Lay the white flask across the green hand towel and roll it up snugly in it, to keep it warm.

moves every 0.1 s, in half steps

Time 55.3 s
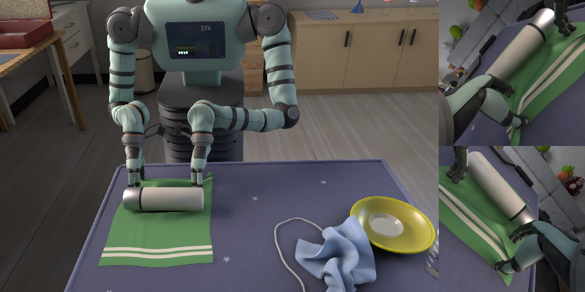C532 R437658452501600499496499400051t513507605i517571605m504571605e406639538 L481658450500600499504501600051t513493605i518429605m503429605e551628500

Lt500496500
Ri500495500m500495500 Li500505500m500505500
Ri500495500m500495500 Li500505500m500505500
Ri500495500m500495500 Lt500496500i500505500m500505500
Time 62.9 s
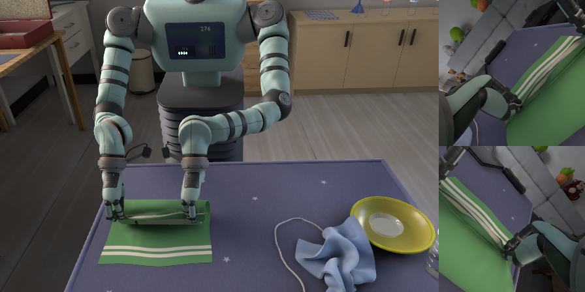C532 R435646406499600498496498400000t512529603i518540605m503543603e409622496 L479646404501600498503502600000t510469603i519462604m504456604e538607476

R500498496t501481501i501527501m500521502 L500496496t503521502i500472502m500475501
R500494496t500478501i500524500m500516501 L501494495t503523502i500471501m500480501
R500494496t500480500i499517499m500513500 L501494497t502521500i499482499m500487500
R500490496t500485499i499507499 L501492497t501516499i499493499
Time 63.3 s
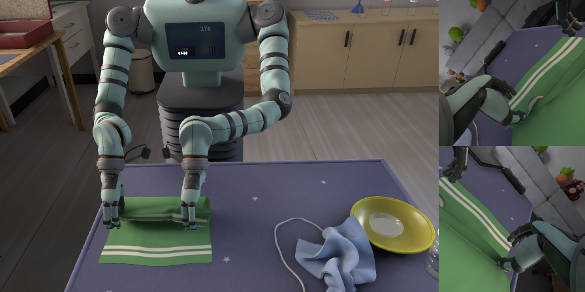C532 R435646405499600498496498400037t513514604i519564606m503563605e409621495 L479646403500600499504501600039t513485605i519435606m503434605e538606475

R500486496499498498500t500492500 L500486496t501511499
R500482496t500502500i500501500 L500480496t500506499
R501478497t500505501 L500478496t499498500
R502474496t500506500 L500476496t499493501
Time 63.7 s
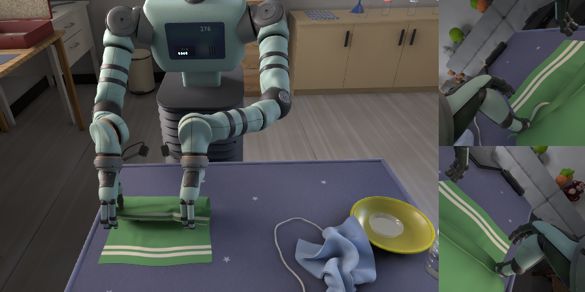C532 R435644403500600498497498400051t513505604i518569605m503569605e409620494 L479643402500600499504501600055t514498604i518431605m503431605e538605474

R502472496 L501472497t499493501
R500464500t500502500 L501462502t500495501
R500454504e499486487 L502454503
R501454506 L501454506
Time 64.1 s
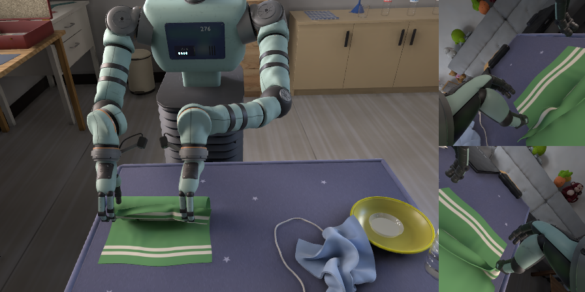C532 R435636403500600498497498400047t513510604i518569605m503569605e410618491 L479636401500600498504502600048t513491605i518431605m503431605e538603473

R501462506 L500462507t500499500
R500478504 L500478504
hold
R501496502
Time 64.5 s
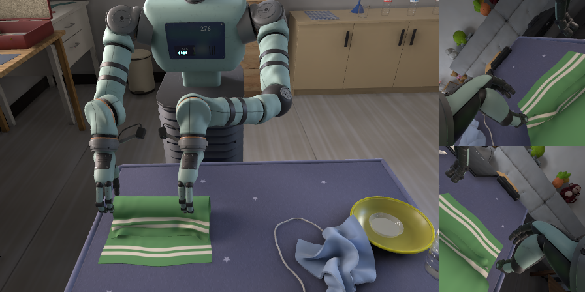C532 R435631403500600498497498400046t513510604i518569605m503569605e410617490 L479631401500600499504501600047t513490605i518431605m503431605e538602472

hold
L502496503
hold
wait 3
Rt507503501i500505500m500501501
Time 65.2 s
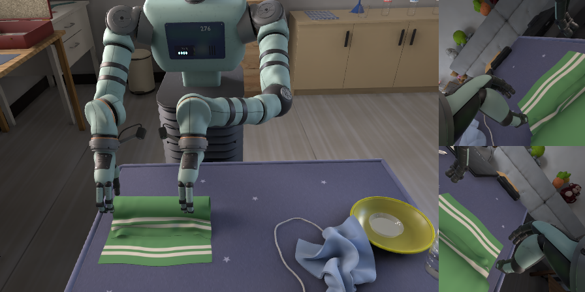C532 R435631403500600498497498400046t513510604i518569605m503569605e410617490 L479631401500600499504501600047t513490605i518431605m503431605e538602472

Rt528517498i501519497m500513502
Rt543537487i503537489m500532499
Rt539554471i504540482m500548488
Rt512561461i504532480m501541484
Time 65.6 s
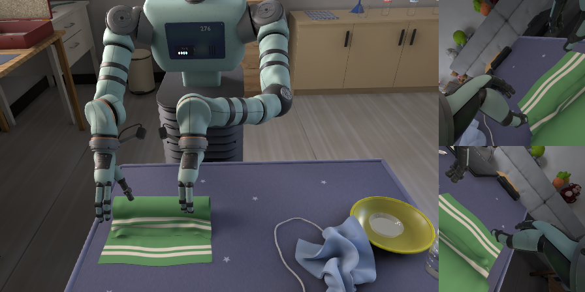C532 R435631403500600498497498400048t555540595i520602597m503599605e410617490 L479631401500600499504501600047t513490605i518431605m503431605e538602472

Rt493547467
Rt487526482i501508492
Rt494509493i500503496m500508492
Rt494504498 Lt500502500i500499500m500499500
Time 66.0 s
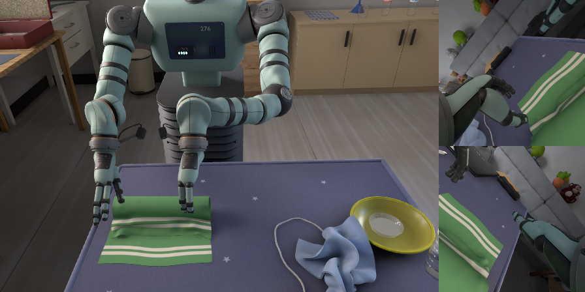C532 R435631403500600498497498400025t551585563i522620582m504626589e410617490 L479631401500600499504501600047t513490605i518431605m503431605e538602472

R512506509494500501500t496502500 L515490505t500507500i500493500m500493500
R529518518485500502500 L534480511t500513500i500487500m500488500
R548530528473502502500t498501500 L555470515498500501500t500516499i500484499m500484500
R562538536466502501500 L570462518t500515498i500488499m500485500e561502506
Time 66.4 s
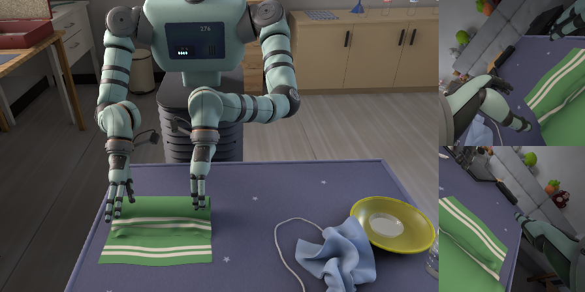C532 R443636407499599483496483401024t547587563i522620581m504629585e410622496 L488626403499600498504502600074t513504605i518417605m503417605e544603473

R568544539463500500500t501500500 L578458520i500492499
R568546539462500501500t499500500 L581458521
R560546540466500501500t499500500 L580458519m500499500
R548548539470498501500t498501500 L578458520
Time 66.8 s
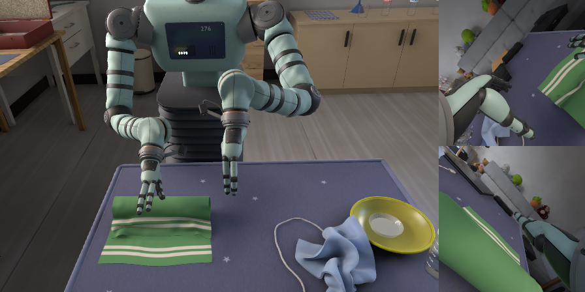C532 R456646414498591458496458409025t547587562i522620581m504629585e413631510 L505618407499600497504503600081t513511603i518411604m503410605e558603476

R532546539481498499500t499500500e498518540 L568462519
R515546538t501500500e495512531 L555470515
R504540532498500501500t501500500e496510525 L534480508
R501530530
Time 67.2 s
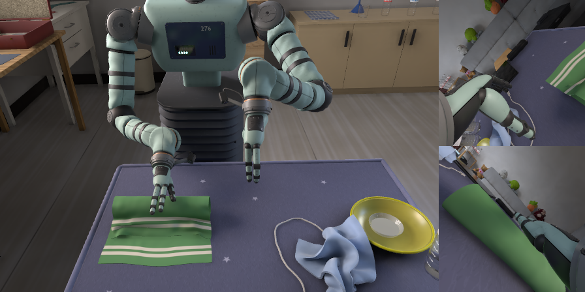C532 R460656421498588453497453412024t547587562i522620581m504629585e412635518 L516613410499600498504502600081t513511603i518411604m503410605e567602478

R499520531
R499510535
R501504541
R500502544
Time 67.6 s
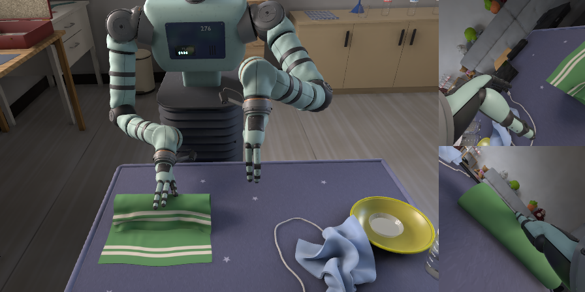C532 R460658428498588453497453412024t547588561i522620581m504629585e411637525 L516613410499600498504502600081t513511603i518411604m503410605e567602478

R500500544
R501498546t499499502e492504530
R501498546
R500498544t500500501
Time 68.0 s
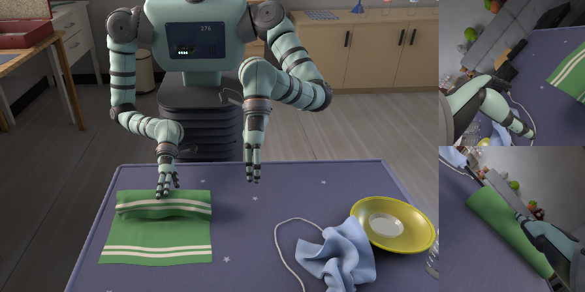C532 R460658439498588453497453412025t546587563i522621580m504629585e410638533 L516613410499600498504502600081t513511603i518411604m503410605e567602478

R500498532
R499498514i500499502
R499500491i500498503
R499500466t498501500
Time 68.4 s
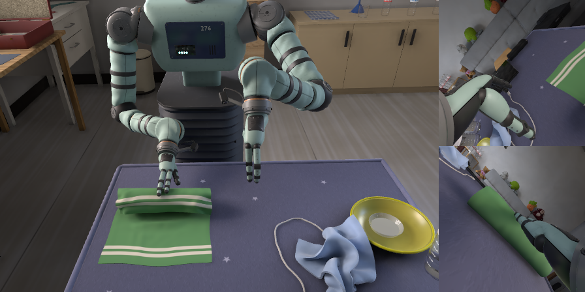C532 R460658440498588453497453412026t546587563i522622579m504629585e410639536 L516613410499600498504502600081t513511603i518411604m503410605e567602478

R498498448t501500500i500497504
R498496441t500500499
R496496437t501500500i500497503e504486438
R497498435i500499501
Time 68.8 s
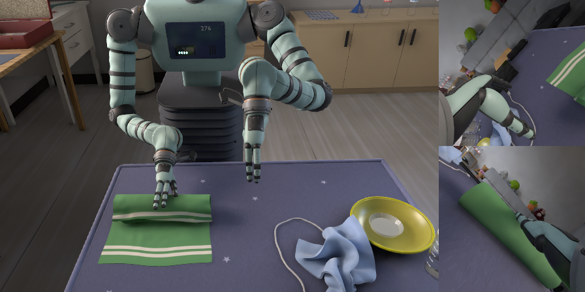C532 R460658426498588453497453412023t546588561i522619583m504629585e411637525 L516613410499600498504502600081t513511603i518411604m503410605e567602478

R496498433i500501499
R496500433i500502498
R496502433t501498503e506476439
R496504433t501498503e496466429
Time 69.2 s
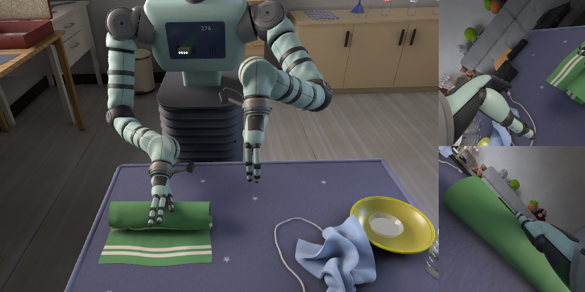C532 R459658411498588453496453412023t546588561i522621582m504629585e413633512 L516613410499600498504502600081t513511603i518411604m503410605e567602478

R496502437t501498503e496464433
R495504443t501498503
R494504453t502498502
R495506466t500499501
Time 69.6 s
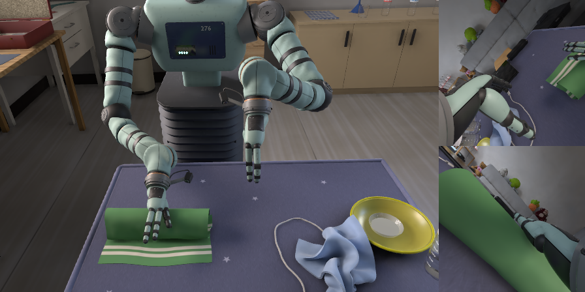C532 R459657400498588453496453412026t548586564i522621581m504629585e414626500 L516613410499600498504502600081t513511603i518411604m503410605e567602478

R498504480
R498502492t501499500
R499496498t501500500
R499488503t501500499
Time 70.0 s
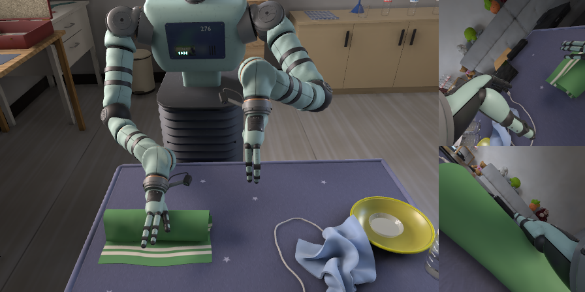C532 R458657397498589454496454411026t547586564i522621581m504629585e415624498 L515613410500600498504502600081t513511603i518411604m503410605e567602478

R501476511
R501464522t499501499
R501470550
R501484578
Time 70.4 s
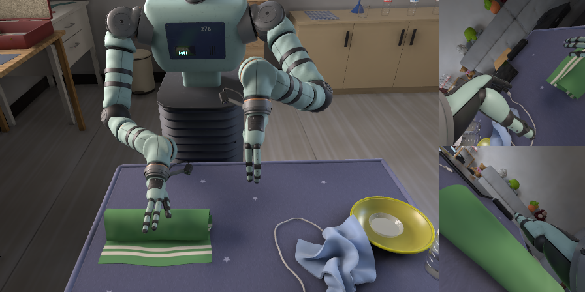C532 R459651405498588453497453412025t547587563i522621581m504629585e413627502 L516613410499600498504502600081t513511603i518411604m503410605e567602478

R500494585
R502498575
R502500547
R500500521
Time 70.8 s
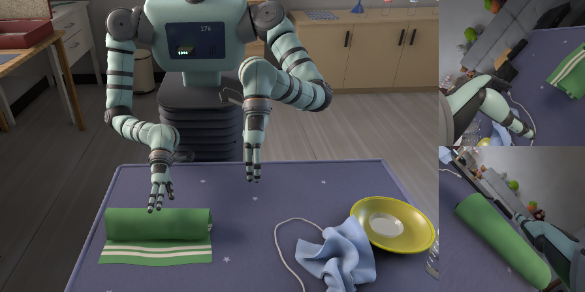C532 R459651418498588453497453412025t547587563i522621581m504629585e411633514 L516613410499600498504502600081t513511603i518411604m503410605e567602478

R500500504
hold
hold
R499506510
